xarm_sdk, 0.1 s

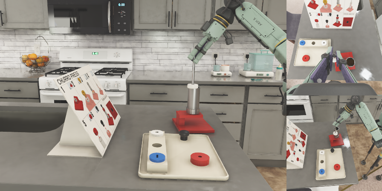R 677 185 321, 56 11 -82, 19 -98 -1, 8. Base. Camera 643 1209 400, 22 -95 -23, -97 -23 1
arm.set_servo_cartesian([676.8, 185.3, 320.8, -179.4, -35.0, 10.4])
arm.set_gripper_position(60)
base.move(0.0, 0.0, 0.0)

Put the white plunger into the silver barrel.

arm.set_servo_cartesian([675.0, 129.9, 333.8, -180.0, -35.2, 2.7])
arm.set_gripper_position(0)
base.move(-0.1, -0.1, 0.0)
